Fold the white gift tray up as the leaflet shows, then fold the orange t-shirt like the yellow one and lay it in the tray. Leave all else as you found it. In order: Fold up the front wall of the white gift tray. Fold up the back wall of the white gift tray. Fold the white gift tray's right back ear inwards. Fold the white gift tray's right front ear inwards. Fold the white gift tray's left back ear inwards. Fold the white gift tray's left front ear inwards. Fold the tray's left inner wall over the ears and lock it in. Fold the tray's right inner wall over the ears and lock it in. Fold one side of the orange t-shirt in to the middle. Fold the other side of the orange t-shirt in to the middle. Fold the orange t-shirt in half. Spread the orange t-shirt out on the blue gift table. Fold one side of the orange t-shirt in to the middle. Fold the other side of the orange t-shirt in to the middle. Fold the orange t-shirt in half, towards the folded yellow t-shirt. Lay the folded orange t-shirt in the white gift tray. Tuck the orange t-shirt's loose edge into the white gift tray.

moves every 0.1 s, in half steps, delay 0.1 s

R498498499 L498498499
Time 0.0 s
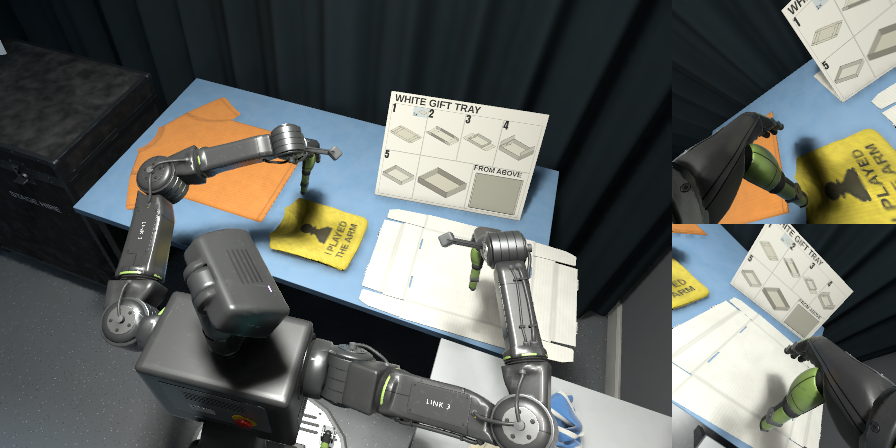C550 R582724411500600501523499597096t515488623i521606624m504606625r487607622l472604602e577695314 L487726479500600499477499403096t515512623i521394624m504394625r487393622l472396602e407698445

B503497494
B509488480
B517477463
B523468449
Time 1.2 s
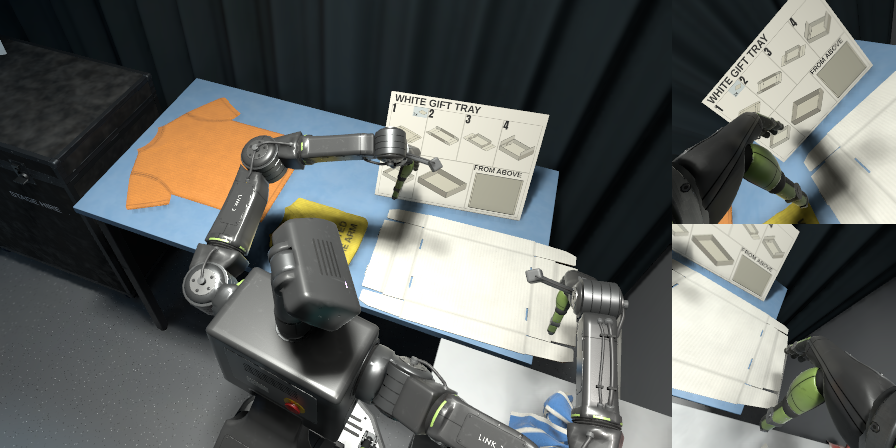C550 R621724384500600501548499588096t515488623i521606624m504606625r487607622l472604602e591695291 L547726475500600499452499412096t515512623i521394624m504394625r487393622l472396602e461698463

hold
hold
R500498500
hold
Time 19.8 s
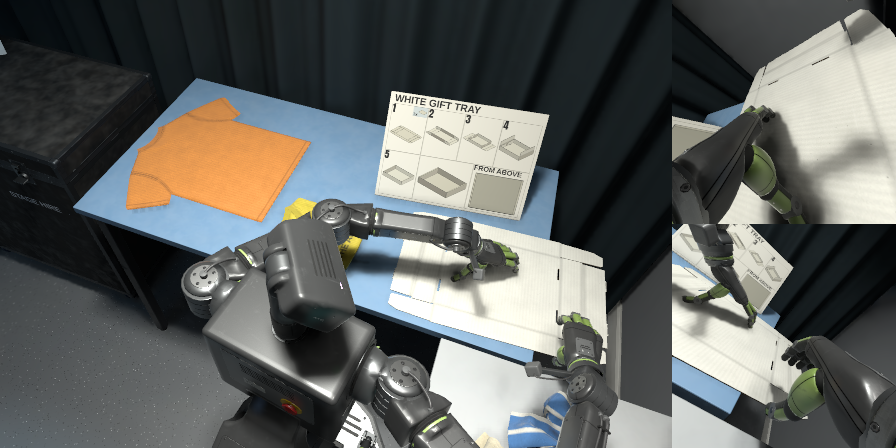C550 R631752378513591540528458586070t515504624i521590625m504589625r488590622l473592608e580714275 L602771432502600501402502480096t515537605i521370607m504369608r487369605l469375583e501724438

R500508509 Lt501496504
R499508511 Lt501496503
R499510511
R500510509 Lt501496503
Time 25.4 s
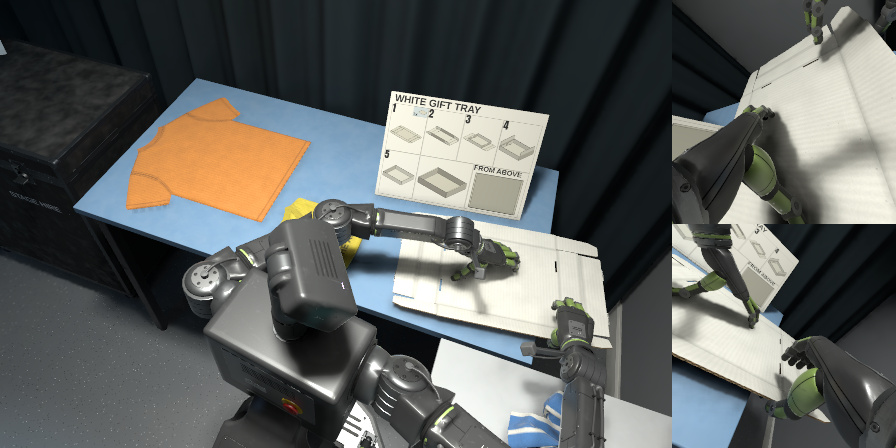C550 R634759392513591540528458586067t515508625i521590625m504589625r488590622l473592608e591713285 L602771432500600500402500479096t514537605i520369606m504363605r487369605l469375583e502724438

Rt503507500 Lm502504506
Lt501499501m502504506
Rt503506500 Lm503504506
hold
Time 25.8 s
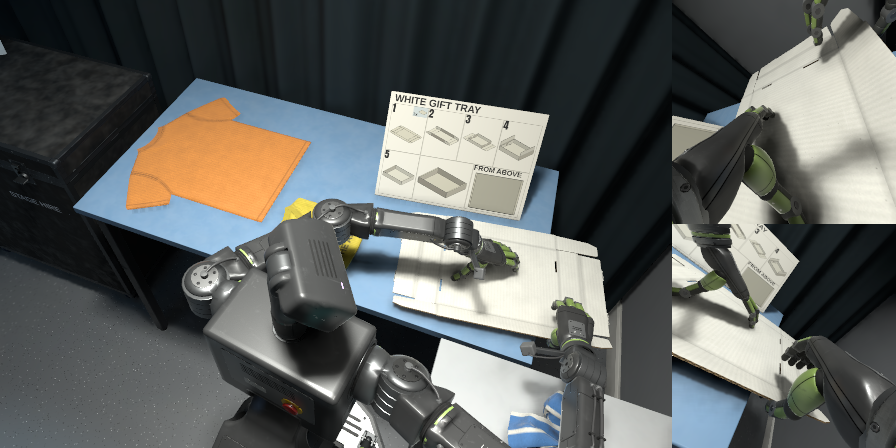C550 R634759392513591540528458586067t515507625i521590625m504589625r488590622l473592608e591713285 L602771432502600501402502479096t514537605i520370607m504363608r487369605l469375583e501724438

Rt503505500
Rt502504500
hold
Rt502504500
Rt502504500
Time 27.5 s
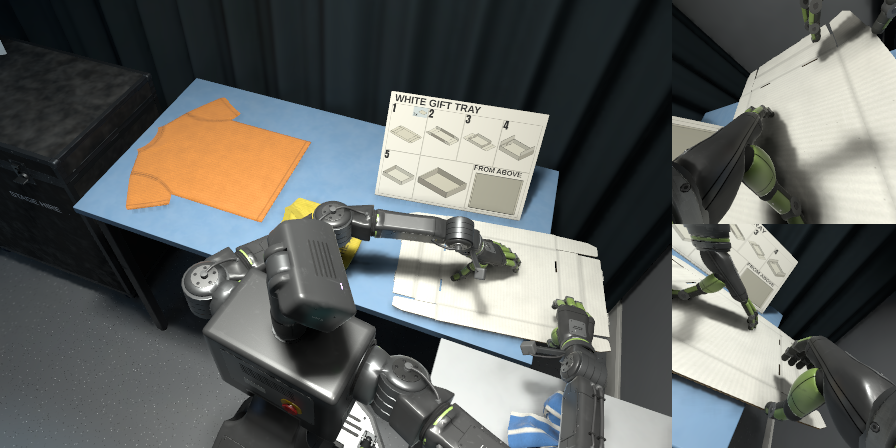C550 R634758392513591540528458586069t515505624i521590625m504589625r488590622l473592608e591713285 L602772432500600500402500480096t513537605i520368606m503355605r487369604l469375583e502725437

hold
R499500502 Lm501499500
R497500496503500499500 Lm502498499
R497502492504498500500 Lm503498498
R498506490505498498500 Lm504499499
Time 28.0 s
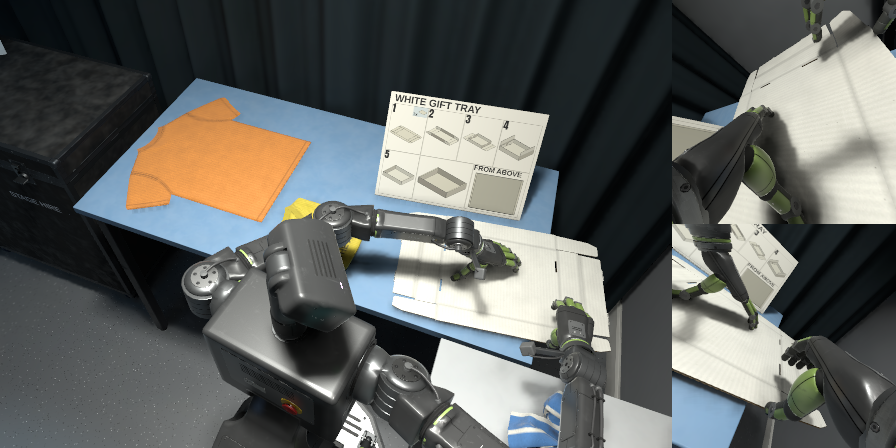C550 R634758391513590541528457586069t515505624i521590625m504589625r488590622l473592608e590713284 L602772432500600500402500480096t513537605i520368606m503353605r487369604l469375583e502725437

R500512491505496498500 Lm503501500
R500516496507496499500 L495522502m501503502
R502518501507498499500
R502518505505498498500
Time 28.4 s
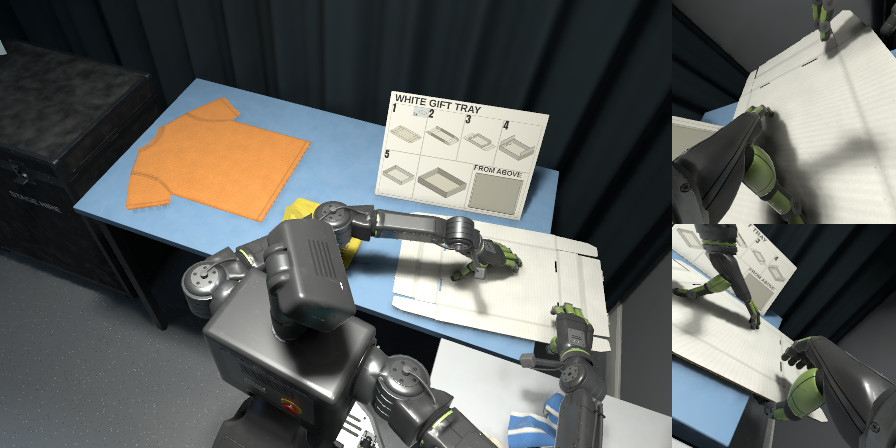C550 R633761389513588546525452584069t515505624i521590625m504589625r488590622l473592608e588717281 L602772432500600500402500480096t513537605i520368605m506352604r487369604l469375583e502725437

R501516512
R503512517
R504508520
R504502520
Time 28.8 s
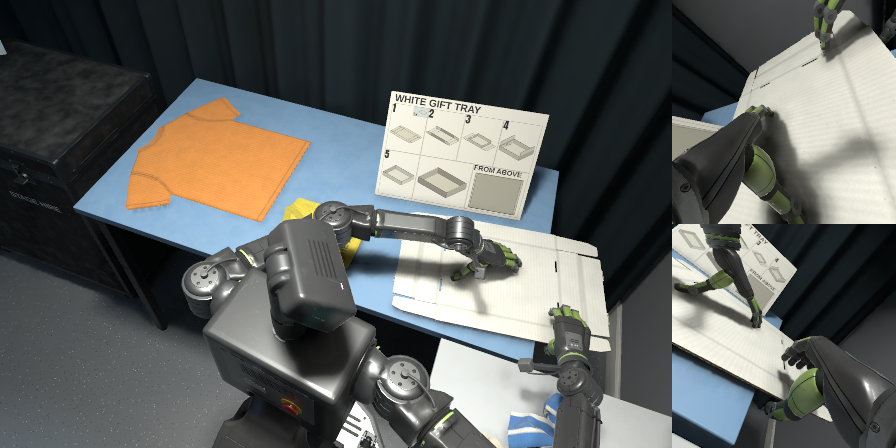C550 R634764390513586548524450583069t515505624i521590625m504589625r488590622l473592608e589721282 L602772432500600500402500480096t514537605i520368605m506353604r487369604l469375583e502725437

R501498516
R501498512
hold
hold
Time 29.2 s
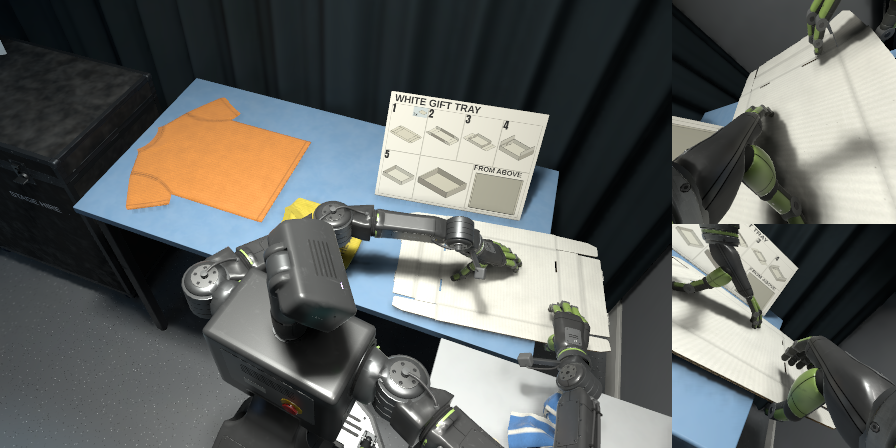C550 R635765393514587548524450583071t515504624i521590625m504589625r488590622l473592608e591720284 L602772432500600500402500480096t514537605i520368605m506353604r487369604l469375583e502725437

hold
R500496504
R500492504
R499486506t500503500
R500480509
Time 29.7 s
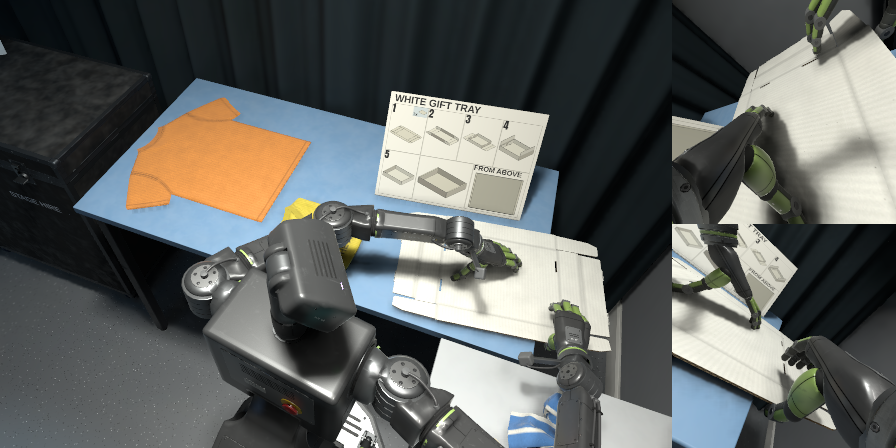C550 R635764393514586548524450583072t515503624i521590625m504589625r488590622l473592608e591720284 L602772432500600500402500480096t514537605i520368605m506353604r487369604l469375583e502725437

R502476510
R503476512t500504501
R502476514t500506501
R501476516
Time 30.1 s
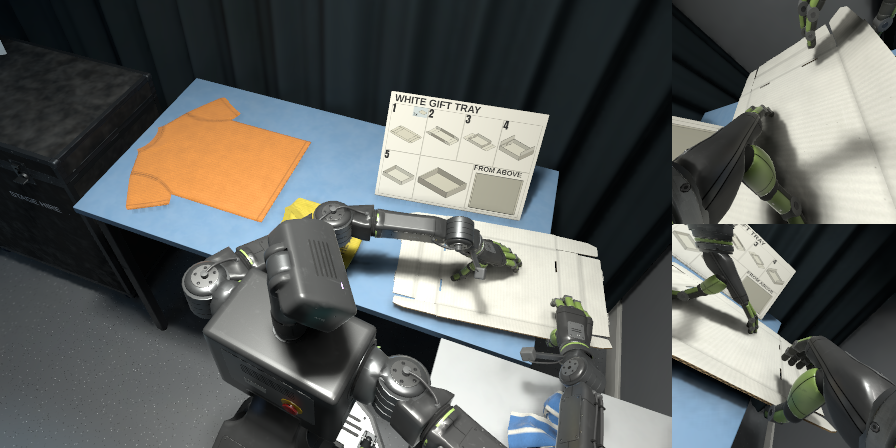C550 R635760395513586548524450583074t515500624i521590625m504589625r488590622l473592608e592718285 L602772432500600500402500480096t514537605i520368605m506353604r487369604l469375583e502725437

R498476519t500510501
R494476522t501511501
R492478523t502512501
R489482524t503512501
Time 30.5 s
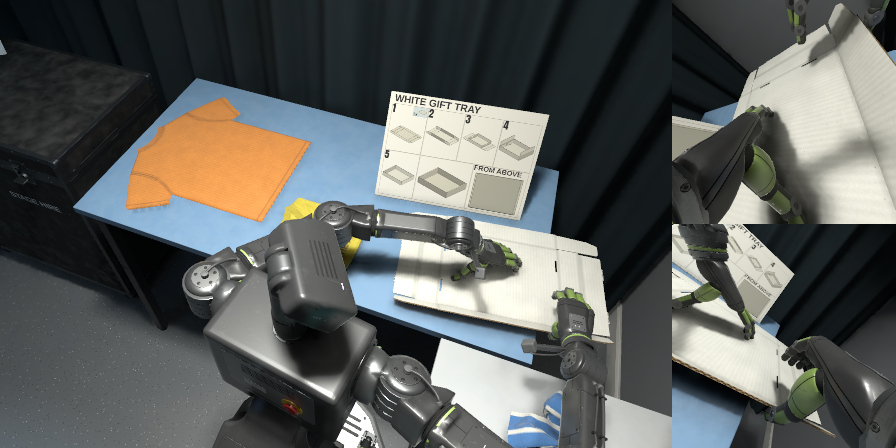C550 R635756397514586548524450583075t512499624i521590625m504589625r488590622l473592608e593716287 L602772432500600500402500480096t514537605i519368605m506353604r487369604l469375583e502725437

R488486525t505513501
R487488527t506514501
R488492530497500501500t507515501
R487494532495500502500t508516501e515490520
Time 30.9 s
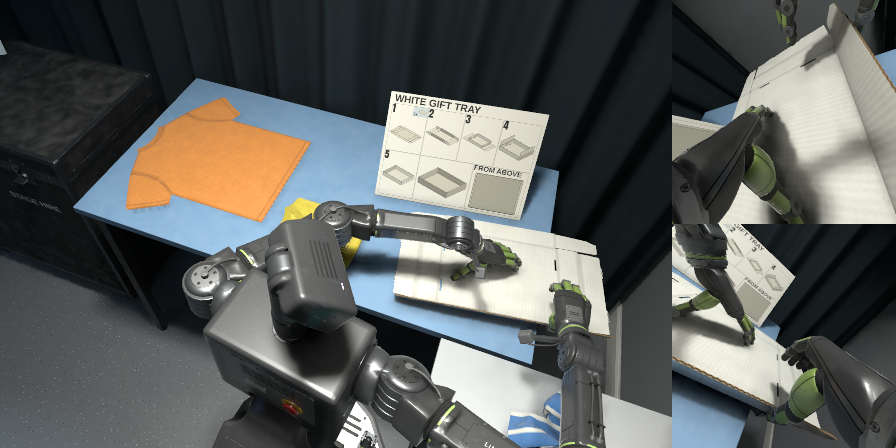C550 R633754401514587548524450583075t510500624i521590625m504589625r488590622l473592608e595715289 L602772433500600500402500479096t514537605i518368605m506353604r487368604l469375583e502725437

R487496532492500503500t509517500e518498524
R487500532491500505500t510517500e519510525
R491502533491500505500t510517500
R492506532490502502500t510516500 Lm498502502
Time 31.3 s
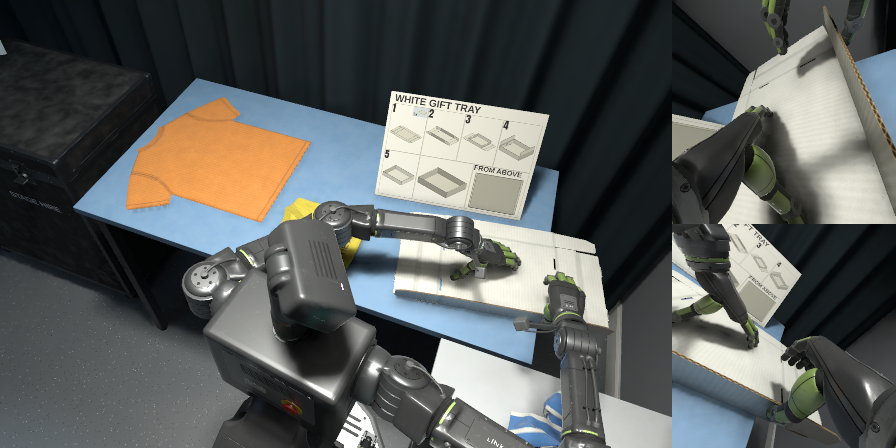C550 R631753406512590543524455586072t512503624i521590625m504589625r488590622l473592608e598715293 L602772433500600500402500479096t513537605i518368605m505353604r487368604l469375583e502725437

R491510529490502502500 Lm497502503
R491510529491500505500t509514500 Lm496503505
R493510523494500504500 Lm496505506
R494508517 Lm497506506
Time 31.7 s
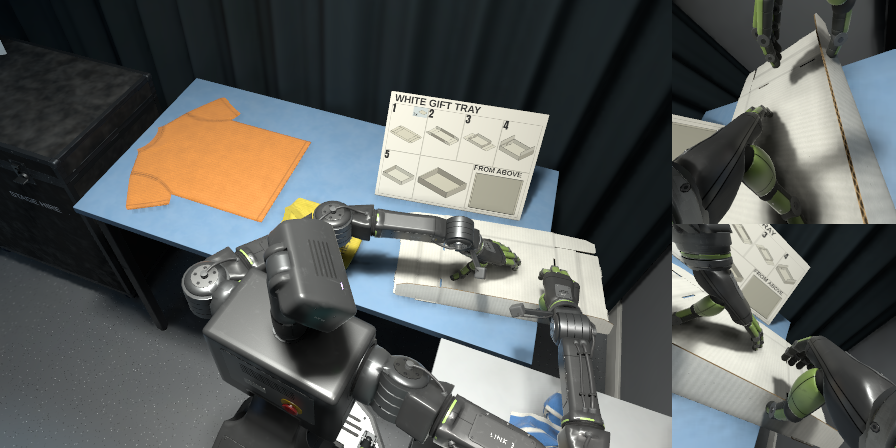C550 R630755410511593536525463589068t515506624i521590625m504589625r488590622l473592608e602718299 L602772433500600500402500479096t513537605i517368605m503352604r487368604l469375583e502724437

R497506512499500502500t508511501 Lm499508506
Rt507510501
Rt507508501
hold
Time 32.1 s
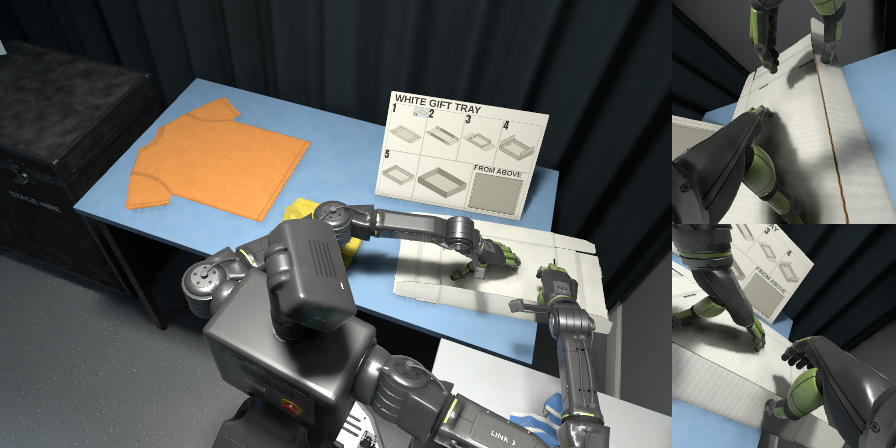C550 R629755412510593534525465590066t516508625i521590625m504589625r488590622l473592608e603719300 L602772433500600500402500479096t513537605i518368605m502353605r487369604l469375583e502725437

R497504507t506507500
R496502503t506506500
R496500498t505505500
R493496490
R492494485t504504500
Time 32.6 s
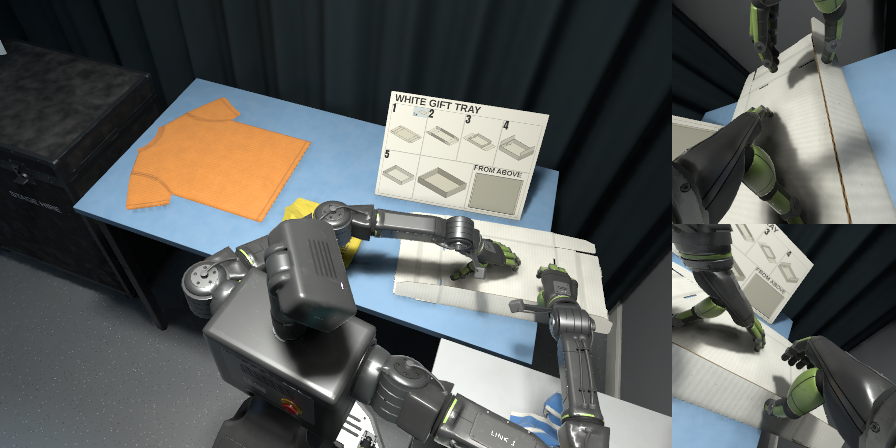C550 R629755411510593534525464590066t517508625i521590625m504589625r488590622l473592608e603719300 L602772433500600500402500479096t513537605i518368605m502353605r487369604l469375583e502725437

R492498479t503503500
R493502477t502502500
R493506477t501501500
R493508477t500501500
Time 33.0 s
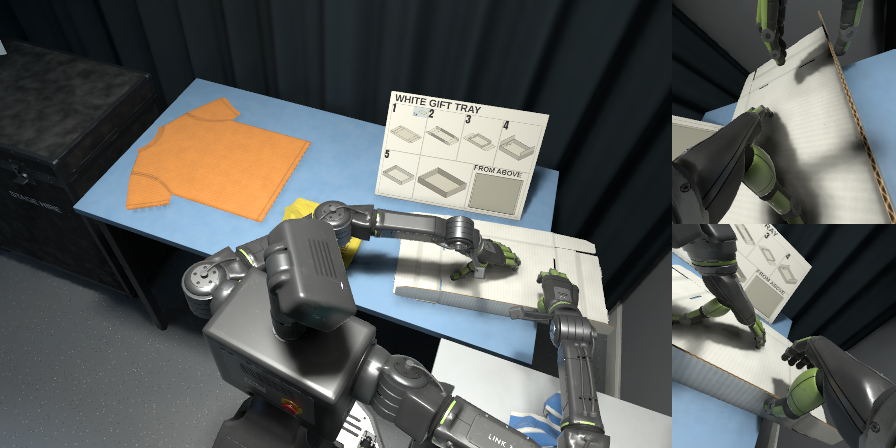C550 R628754406510593535525464590066t519508625i521590625m504589625r488590622l473592608e600716295 L602772433500600500402500480096t513537605i518368605m502353605r487369604l469375583e502724437

R495508482t499500500
R496506489t498499499
Rt498498499
R500502500
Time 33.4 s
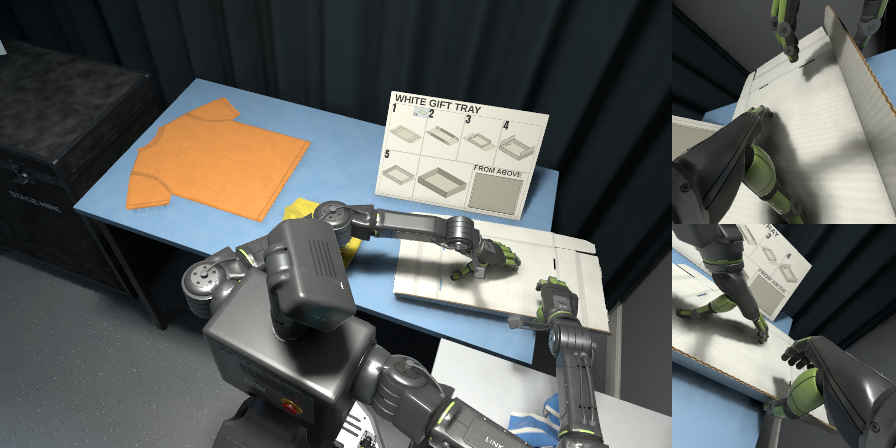C550 R626755402510593535525464590067t518508625i521590625m504589625r488590622l473592608e597713292 L602772433500600500402500480096t513537605i518368605m502353605r487369604l469375583e502724437

Rt498498500
hold
hold
hold
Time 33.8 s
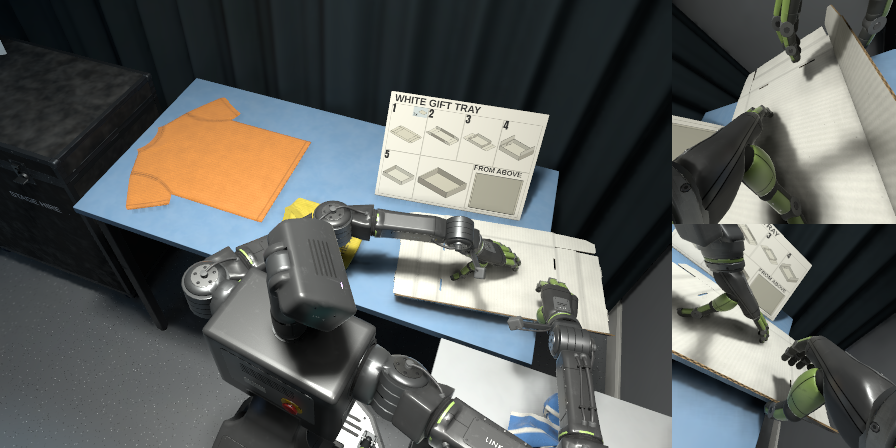C550 R626755402510593535525464590069t516505624i521590625m504589625r488590622l473592608e597713291 L602772433500600500402500480096t513537605i518368605m502353605r487369604l469375583e502724437

R500498504
hold
R500500504
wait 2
Rt499500500
R500498504
R502496510
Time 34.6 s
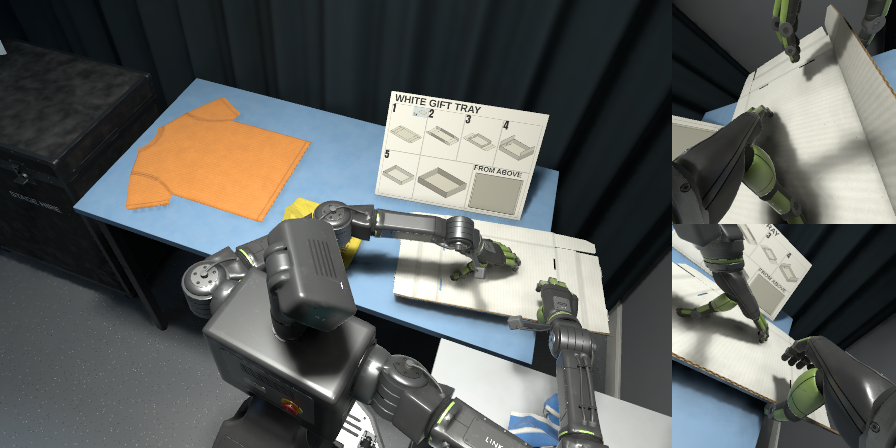C550 R627755402510593534526464590070t515504624i521590625m504589625r488590622l473592608e597713292 L602772433500600500402500480096t513537605i518368605m502353605r487369604l469375583e502724437

R504496515
R505494522500498500500t500502500
R504494529t500503501
R505496531500498500500t500504501
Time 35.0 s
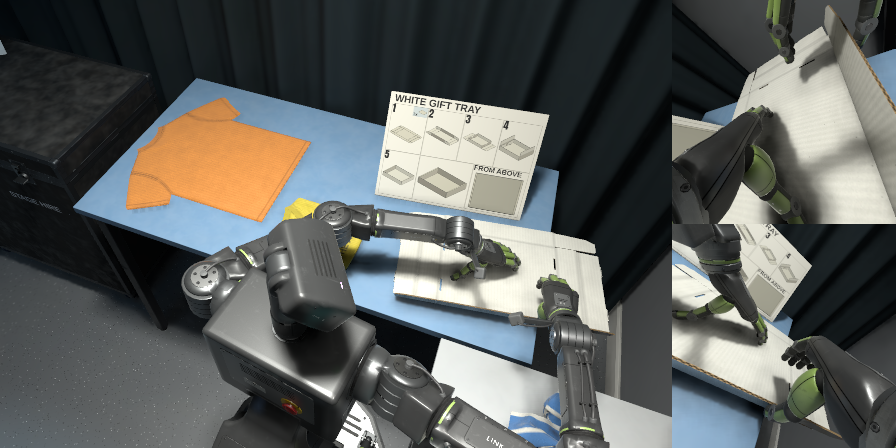C550 R627754404509593534525464590073t515501624i521590625m504589625r488590622l473592608e598715294 L602772433500600500402500480096t513537605i518368605m502353605r487369604l469375583e502725437

R505500531t500506501
R503502532t500508501
R502504534t500509501
R500510533t501510501
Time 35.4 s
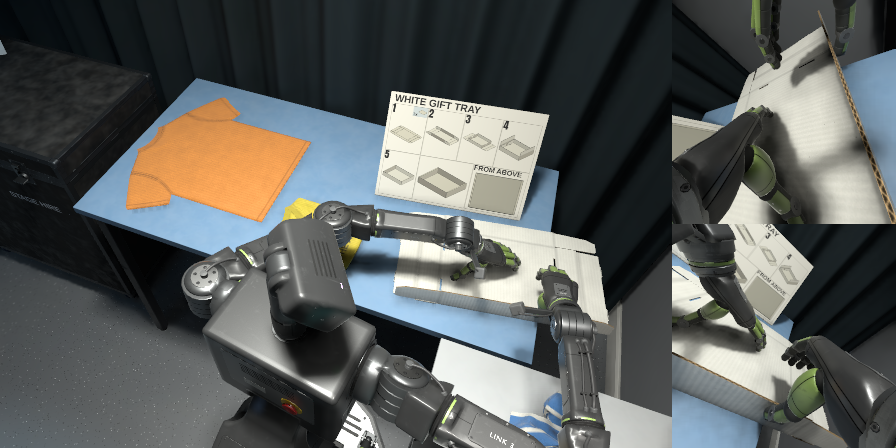C550 R628754410509594534525465590075t514499624i521590625m504589625r488590622l473592608e602718299 L602772433500600500402500479096t513537605i518368605m502353605r487369604l469375583e502725437

R501512527t501511501
R500510520t503512501
R499508515t504513500
Rt504514500
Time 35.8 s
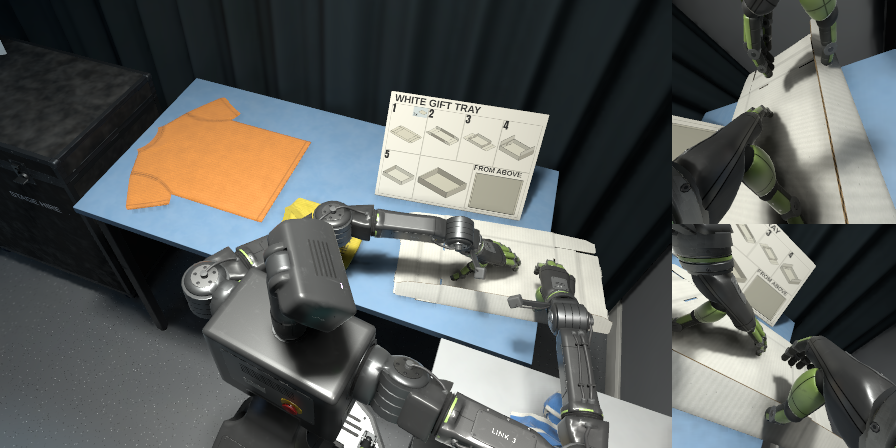C550 R628755414509594534525465590075t512500624i521590625m504589625r488590622l473592608e605721303 L602772433500600500402500479096t513537605i518368605m502353605r487369604l469375583e502725437

hold
Rt505514501
Rt505514501
R498502508t505514501
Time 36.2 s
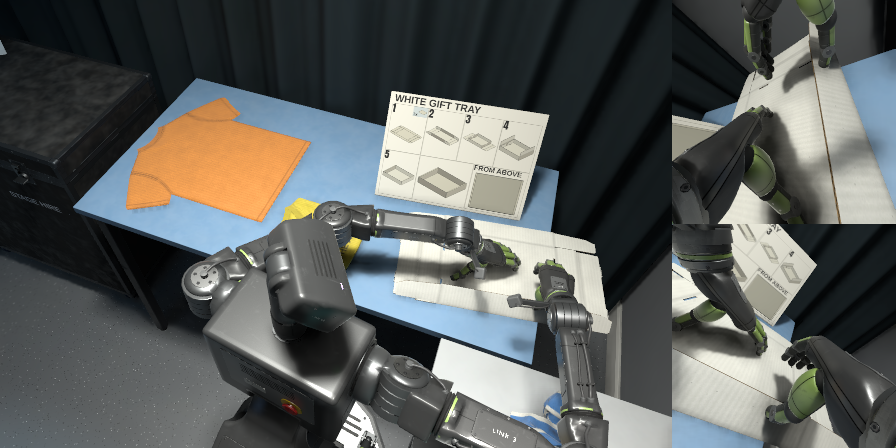C550 R629756415509594534525465590073t513502624i521590625m504589625r488590622l473592608e605721303 L602772433500600500402500479096t513537605i518368605m502353605r487369604l469375583e502725437

R499504511t505514500
R499508515t505514500
R499510515
R499512515
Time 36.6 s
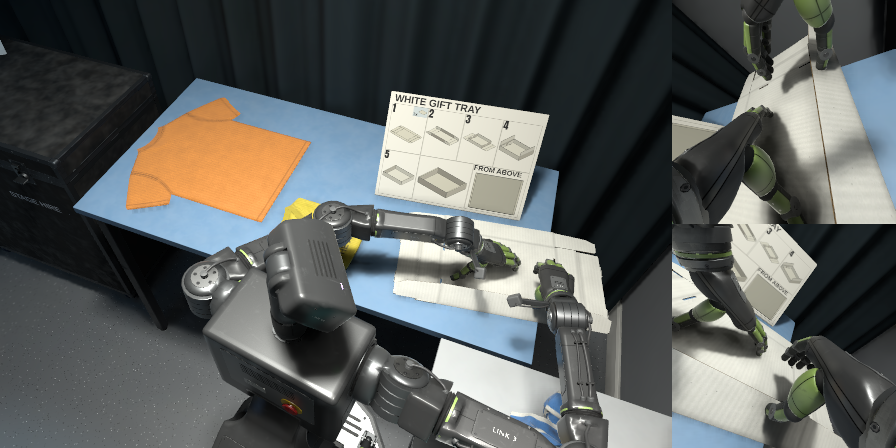C550 R629756415509594534524465590071t514504624i521590625m504589625r488590622l473592608e605721304 L602772433500600500402500479096t513537605i518368605m502353605r487369604l469375583e502725437

R499516515t505514501
R500500504500500500500 L500502504500500500500
Rt506516501
Lm504499498
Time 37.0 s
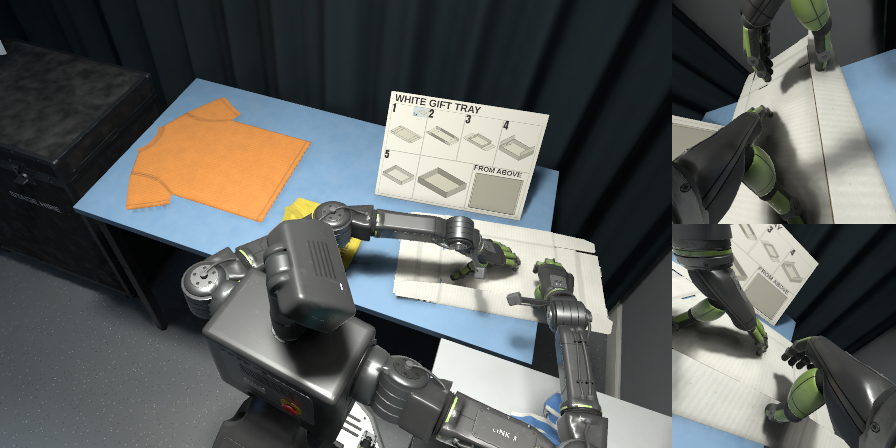C550 R629756416509594533524466591068t515506625i521590625m504589625r488590622l473592608e606722305 L602771433500600501402500479096t513537605i519368606m501354606r487369604l469375583e502724437

Rt504508500 Li500500501m509496495
Rt503506500 L497504496i499500500m512494493
Rt503503500 Li500501500m506497497
R494502504503500499500t502501500 Lt502499501i502501501m497501502
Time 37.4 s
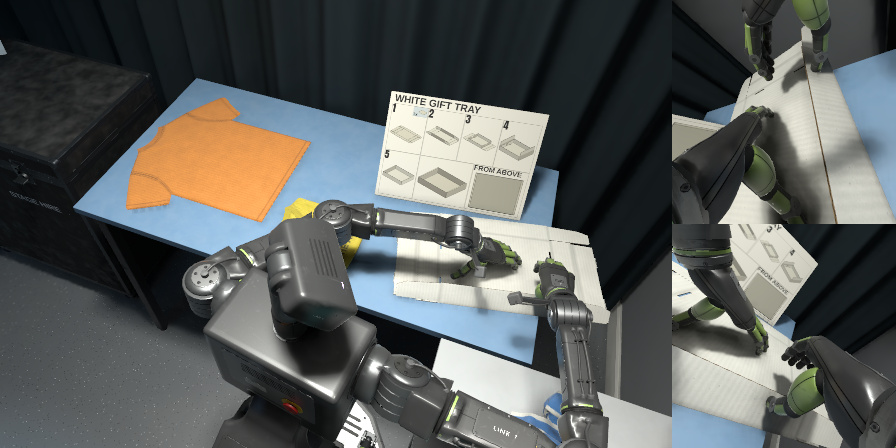C550 R629756416509594533524465591062t517512625i521590625m504589625r488590622l473592608e605722304 L602771434500600501402500479096t513537605i518368606m509352603r487369604l469375583e502724437

Rt502499500 Li502501501m494503504
R495502502502500501500t502498500
Rt502497500
Rt502497500
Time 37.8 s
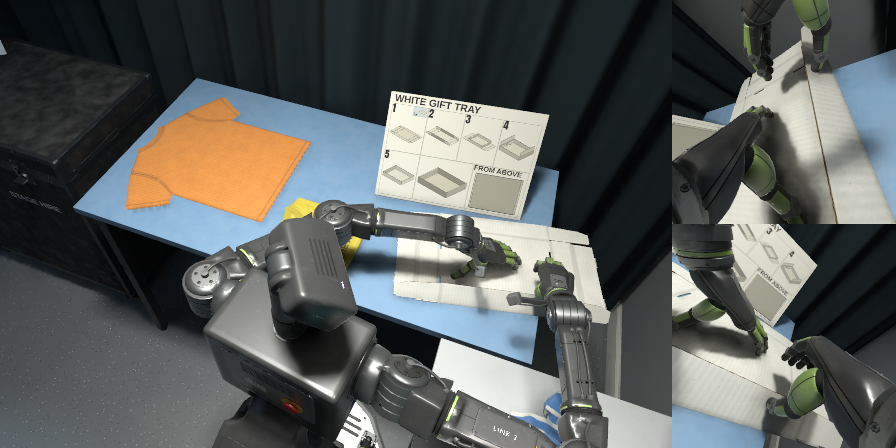C550 R629756416510593534524464590064t516510625i521590625m504589625r488590622l473592608e605722304 L602771433500600500402500479096t513537605i518368606m505353605r487369604l469375583e502724437

Rt502497500
Rt502497500
Rt502497500
hold
